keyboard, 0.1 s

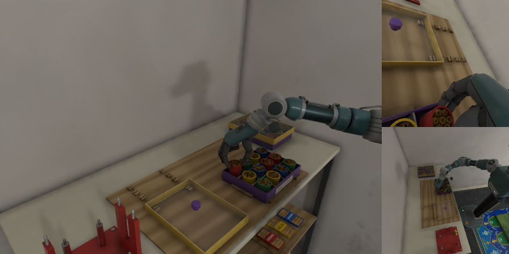R 153 484 753, 4 100 2, -100 4 1, 35, tips 15 20 125, 24 70 126, 6 71 125, -10 42 57, -22 41 52. Base. Camera 1412, 1 43 90, 100 -2 0

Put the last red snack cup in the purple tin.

> d1 f3 w1 x15 thumb -1 -4 1 index 0 3 1 middle 0 1 0
